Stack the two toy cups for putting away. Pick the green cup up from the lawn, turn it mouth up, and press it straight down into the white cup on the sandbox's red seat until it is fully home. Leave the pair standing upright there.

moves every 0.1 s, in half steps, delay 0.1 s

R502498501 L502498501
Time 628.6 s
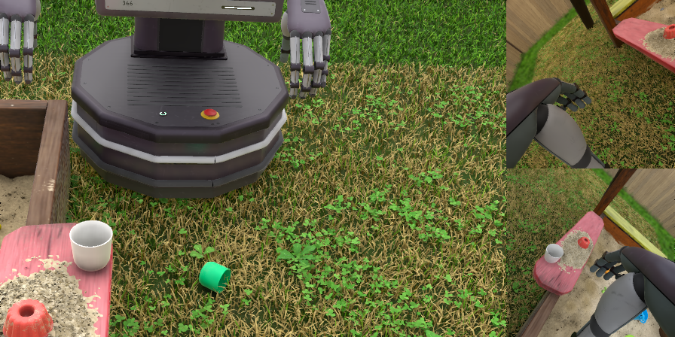C534 R413652548500600500515500401114t515476637i521609641m504609641r487610636l472611618e413535642 L531647549500600500486500599114t515524637i521391641m504391641r487390636l472389618e510540648

Lm500502500
Li498500500m500520499r500512501l500503502
Li496500500m500552482r501549491l498528508
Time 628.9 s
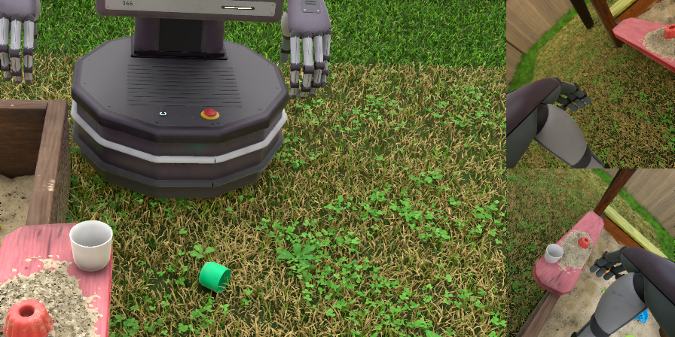C534 R413652548500600500515500401114t515476637i521609641m504609641r487610636l472611618e413535642 L531647549500600500486500599114t515524637i521391641m504393640r487391636l472389618e510540648

Li495500500m502564459r502570464l501567494
Li496500500m503545446r503556439l505573459
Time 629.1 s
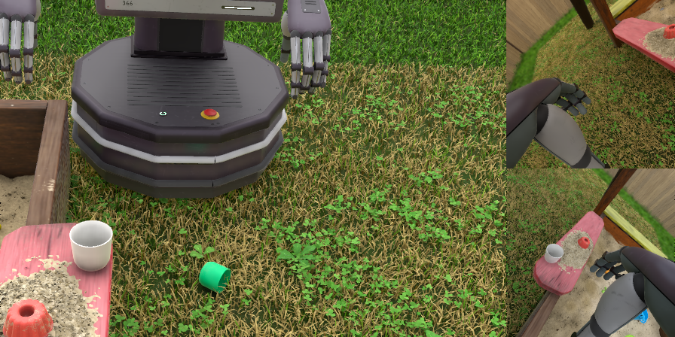C534 R413652548500600500515500401114t515476637i521609641m504609641r487610636l472611618e413535642 L531647549500600500486500599104t515524637i519391641m504420636r488413636l471399623e510540648

Lm502519462r502525454l506540441
Lr502504475l504509459
